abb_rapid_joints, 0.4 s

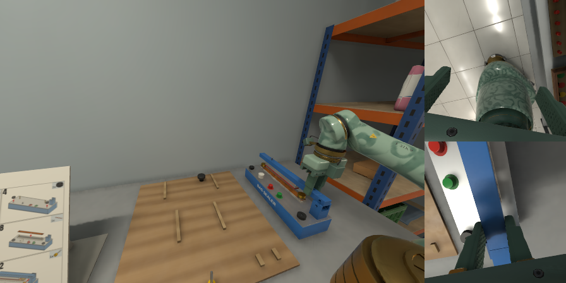R joints 115 126 -72 121 -131 137 155, 251 -555 121, 7 2 -100, -50 -86 -6, 26. L joints 56 97 -29 144 141 -114 117, 331 350 63, -7 -1 -100, 49 -87 -3, 110. Torso joints 153. Base. Head -46 20. Camera 222 -67 423, 65 -67 -35, -72 -70 0
T_ROB_R: MoveAbsJ [114.8,126.1,-72.5,120.6,-131.3,136.8,155.0], vmax, fine, tool0;
T_ROB_R: g_MoveTo 25.5;
T_ROB_L: MoveAbsJ [56.1,96.9,-29.2,143.8,141.1,-113.9,117.2], vmax, fine, tool0;
T_ROB_L: g_MoveTo 110.0;
Set_torso [152.9];
Set_base [0.0,0.0,0.0];
Set_head [-45.8,20.3];

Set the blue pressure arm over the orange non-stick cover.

T_ROB_R: MoveAbsJ [113.9,125.9,-72.9,123.6,-133.9,135.9,157.4], vmax, fine, tool0;
T_ROB_R: g_MoveTo 0.5;
T_ROB_L: MoveAbsJ [56.1,97.0,-29.3,143.8,141.0,-113.7,117.1], vmax, fine, tool0;
Set_base [-0.1,-0.1,0.0];
